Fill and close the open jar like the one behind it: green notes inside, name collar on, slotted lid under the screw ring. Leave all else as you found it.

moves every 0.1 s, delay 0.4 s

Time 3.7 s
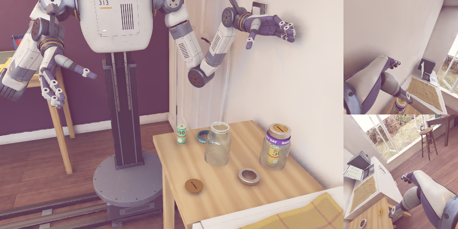C530 R440566402581549468456513411096t515488623i521606624m504606625r487607622l472604602e354594466 L572547444489542410413540529096t515512623i521394624m504394625r487393622l472396602e534609531

hold
Rm500498500
Ri498500500m500481499r500489501l500498501
Ri496500500m500456485r500458494l502476507
Ri495500500m502446462r502437467l506446496
Rm502461457r503452448l507440467
Ri498500500m502484471l504464455
Rl501491467
Rm500499494l500501488
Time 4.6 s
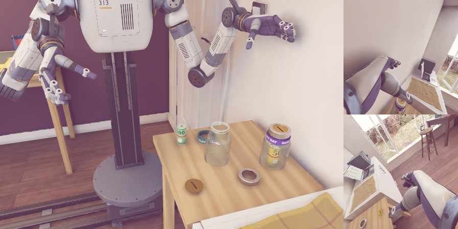C530 R440566402581549468456513411085t515488623i518605624m504570616r487574619l473587608e354594466 L572547444489542410413540529096t515512623i521394624m504394625r487393622l472396602e534609531

Rt500501500i500499500m500500495r500500495l501501494
R499504502500500501500t500512501i500489501 L496503499500501501500
R498511505501500504500t500515501i500487501 L489508498500502502500
R495523511502500508500t500514501i500485501 L478515496501504503500
